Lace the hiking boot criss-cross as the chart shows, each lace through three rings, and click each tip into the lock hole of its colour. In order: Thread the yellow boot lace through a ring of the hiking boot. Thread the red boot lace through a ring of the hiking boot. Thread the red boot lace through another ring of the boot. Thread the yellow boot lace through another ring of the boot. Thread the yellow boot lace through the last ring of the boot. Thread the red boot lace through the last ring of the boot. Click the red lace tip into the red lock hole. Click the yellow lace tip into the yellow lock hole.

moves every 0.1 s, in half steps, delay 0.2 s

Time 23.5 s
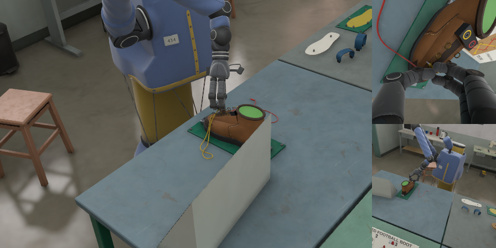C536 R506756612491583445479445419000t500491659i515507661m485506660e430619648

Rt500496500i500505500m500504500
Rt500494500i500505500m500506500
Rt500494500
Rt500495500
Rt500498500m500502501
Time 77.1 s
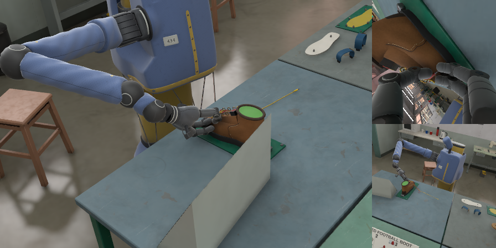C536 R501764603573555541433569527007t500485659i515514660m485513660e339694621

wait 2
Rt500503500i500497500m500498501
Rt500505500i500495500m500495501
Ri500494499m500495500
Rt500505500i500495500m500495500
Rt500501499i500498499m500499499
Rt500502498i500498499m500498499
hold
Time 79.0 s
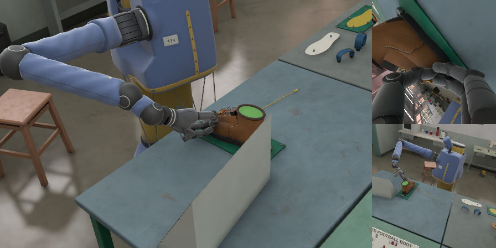C536 R500765601573555541433569527000t500491658i515506659m485508660e338695621

R474494461486496512500e507494496
R474496461486494512500e514482497
R471498456481490515500e527466493
R467498450478486520500e538462488
R464498447477486524500e549450488
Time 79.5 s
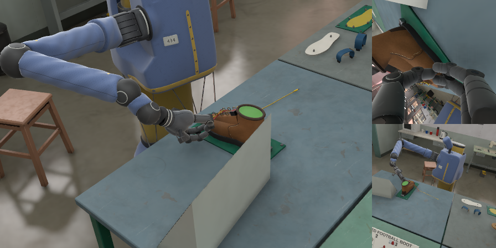C536 R493765591567564538427566517000t500491658i515506659m485508660e341690620

R464500445475486525500e552452487
R462500447475484525500e554460485
R462502447475484525500e554466485
R462502447473484525500e554466487
R463502449474484527500e555462489
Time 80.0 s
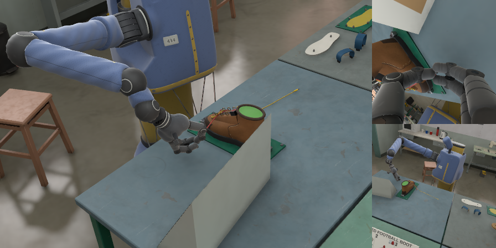C536 R484766578550581531416554495000t500491658i515506659m485508660e350681618

R463502449476484527500e552472487
R462502447475484525500e549478488
R459506444477486524500
R458510440481486523500m500497499
R456514437483486523500
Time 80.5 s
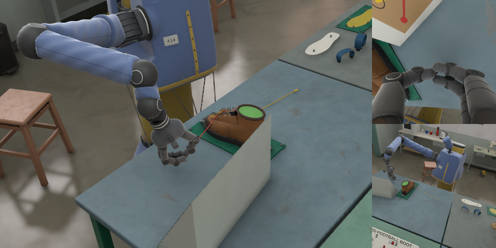C536 R473769562528594517409532472000t500491658i515506659m485508660e362674616

R453516435484488520500
R453516435486488520500
R452516438488488519500
R460514446489490515500
R469512456491494513500
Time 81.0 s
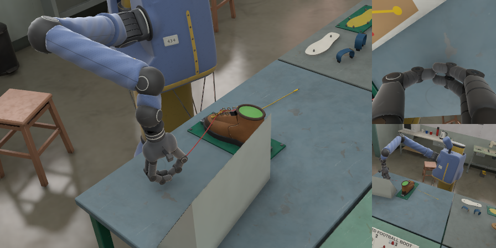C536 R459774542508600505410509456000t500491658i515506659m485507660e376668614

R478510470492496508500
R485510479e515502494
R486510483e511506493
R488508486
R492506492
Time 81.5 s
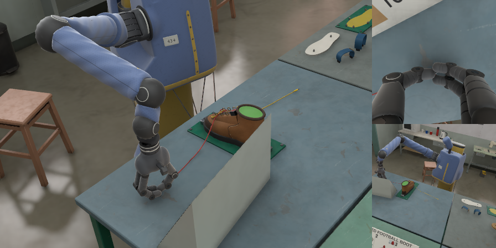C536 R452778533501600500412501452000t500491658i515506659m485507660e380667613

hold
R501496504
hold
hold
hold
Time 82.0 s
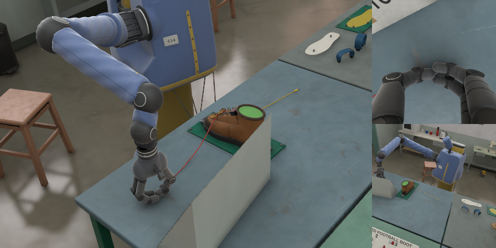C536 R450779530501600500412500452000t500491658i515506659m485507660e380668613

Rm500498499
Rt500501500m500499500
Rt500499500i500501500m500501500
Rt500498500i500502500m500502500
Rt500496500i500504500m500504500
Rt500495500i500505500m500505500
Ri500505500
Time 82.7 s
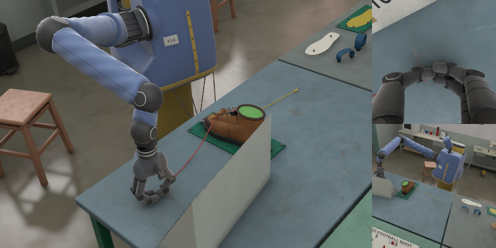C536 R450779530501600499412500452000t500490658i515507659m485509660e380668613

Ri500504501
hold
Rm500501500
hold
hold
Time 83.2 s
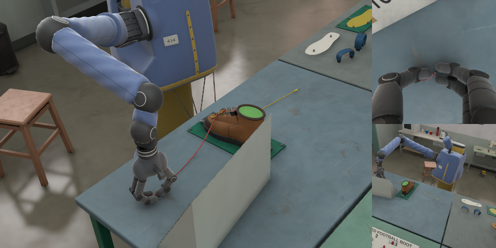C536 R450779530501600499412500452006t500485658i515513660m485514660e380668613

hold
hold
hold
R500494502
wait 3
R501486504
R501476504500504502500
R502472508502520501500
R505474511502540500500
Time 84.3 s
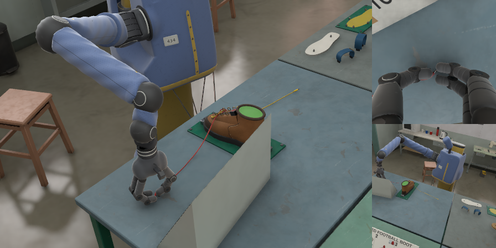C536 R450778530500600500412500452006t500485658i515513660m485514660e380667613

R504476516502556500500
R504478517504564499500
R505484519504568501500
R505488519504568501500
R507492519504568501500e508498498
